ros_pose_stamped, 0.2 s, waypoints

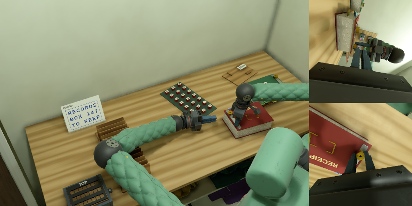R 474 -441 92, 0 0 -100, -32 95 0, 23. L 569 -362 103, -56 -83 0, 1 0 100, 7. Base. Camera -101 680 1388, 52 -49 -70, -68 -73 -1
right_pose: {position: {x: 0.4740, y: -0.4412, z: 0.0923}, orientation: {x: -0.162, y: 0.987, z: 0.001, w: 0.000}}
right_gripper: {position: 0.0231}
left_pose: {position: {x: 0.5691, y: -0.3617, z: 0.1027}, orientation: {x: 0.676, y: -0.203, z: -0.209, w: 0.676}}
left_gripper: {position: 0.0067}
base: {forward: 0.0000, left: 0.0000, turn_left: 0.000}

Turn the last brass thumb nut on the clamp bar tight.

right_pose: {position: {x: 0.4740, y: -0.4417, z: 0.0926}, orientation: {x: -0.018, y: 1.000, z: 0.001, w: 0.000}}
right_gripper: {position: 0.0001}
left_pose: {position: {x: 0.5692, y: -0.3619, z: 0.1026}, orientation: {x: 0.676, y: -0.203, z: -0.209, w: 0.676}}
left_gripper: {position: 0.0083}
